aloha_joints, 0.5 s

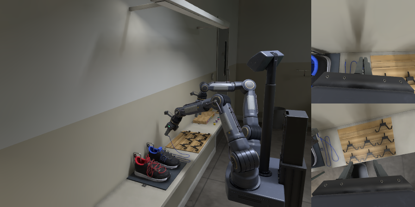R joints 46 14 68 91 -37 82 31, 449 -249 252, 21 -2 -98, -12 -99 0, 60. L joints -55 54 -44 75 10 36 14, 627 -44 141, 56 -8 -82, -12 -99 2, 2. Torso joints 470. Base. Camera -31 1286 719, 47 -85 -23, -88 -48 -4
[-0.959, 0.951, -0.765, 1.300, 0.172, 0.625, 0.249, 0.02, 0.801, 0.239, 1.192, 1.588, -0.651, 1.425, 0.538, 0.55, 0.470, 0.000, 0.000, 0.000]

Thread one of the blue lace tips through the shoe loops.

[-1.158, 0.704, -0.881, 1.471, 0.065, 0.469, 0.239, 0.00, 0.794, 0.240, 1.192, 1.591, -0.654, 1.418, 0.547, 0.55, 0.470, 0.000, 0.000, 0.000]
